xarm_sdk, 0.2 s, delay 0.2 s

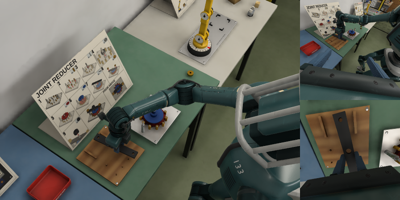R 527 -84 64, 0 0 -100, -24 -97 0, 29. L 368 266 321, 13 -85 -51, -99 -13 -3, 110. Base. Camera 303 569 1363, 10 -57 -82, -97 -24 4
right.set_servo_cartesian([527.4, -84.2, 64.0, -179.8, 0.2, -14.0])
right.set_gripper_position(225)
left.set_servo_cartesian([367.9, 265.9, 320.9, -176.1, -59.0, -85.9])
left.set_gripper_position(850)
base.move(0.0, 0.0, 0.0)

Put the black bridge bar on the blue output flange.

right.set_servo_cartesian([502.8, -138.1, 96.4, -179.7, 0.7, 10.3])
right.set_gripper_position(5)
left.set_servo_cartesian([367.9, 265.7, 321.0, -176.1, -59.0, -85.8])
base.move(-0.1, 0.1, 0.0)
